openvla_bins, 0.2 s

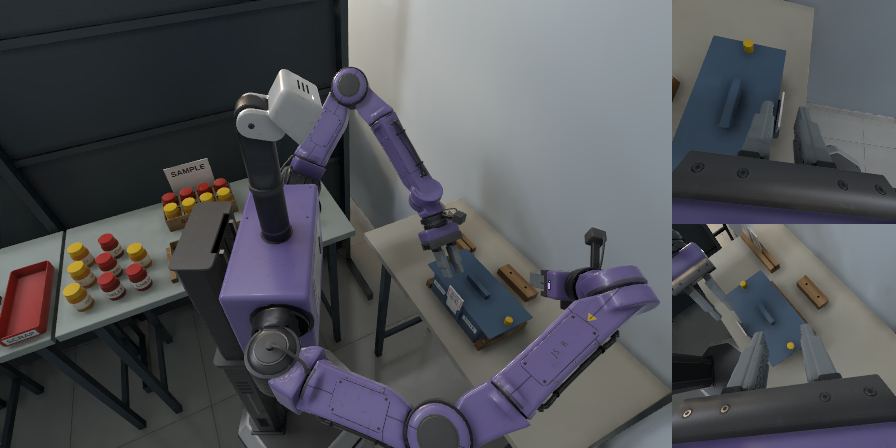R 433 114 747, 7 5 100, 100 2 -7, 38. L 303 121 948, 34 94 -1, -91 32 -28, 26. Base. Camera 934, -3 -71 -70

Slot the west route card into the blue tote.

128 128 128 128 128 128 102 120 108 133 128 128 128 70 128 128 128
